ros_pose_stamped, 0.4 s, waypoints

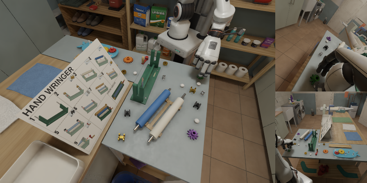R 324 375 47, 0 1 -100, 92 40 0, 28, tips 21 42 176, 34 91 178, 9 91 178, -14 57 94, -30 56 84. Base. Camera 984 503 593, -40 -43 -81, -73 68 0
pose: {position: {x: 0.3240, y: 0.3747, z: 0.0471}, orientation: {x: -0.548, y: -0.836, z: -0.002, w: 0.002}}
gripper: {position: 0.0278}
thumb: {thumb_x: 0.0212, thumb_y: 0.0418, thumb_z: 0.1764}
index: {index_x: 0.0337, index_y: 0.0908, index_z: 0.1778}
middle: {middle_x: 0.0086, middle_y: 0.0910, middle_z: 0.1779}
ring: {ring_x: -0.0137, ring_y: 0.0570, ring_z: 0.0936}
little: {little_x: -0.0298, little_y: 0.0558, little_z: 0.0844}
base: {forward: 0.0000, left: 0.0000, turn_left: 0.000}

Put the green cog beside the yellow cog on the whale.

pose: {position: {x: 0.3243, y: 0.3747, z: 0.0306}, orientation: {x: -0.549, y: -0.836, z: -0.004, w: 0.002}}
gripper: {position: 0.0281}
thumb: {thumb_x: 0.0210, thumb_y: 0.0420, thumb_z: 0.1761}
index: {index_x: 0.0338, index_y: 0.0912, index_z: 0.1777}
middle: {middle_x: 0.0085, middle_y: 0.0911, middle_z: 0.1779}
ring: {ring_x: -0.0138, ring_y: 0.0572, ring_z: 0.0932}
little: {little_x: -0.0295, little_y: 0.0559, little_z: 0.0845}
base: {forward: 0.0004, left: -0.0004, turn_left: 0.001}
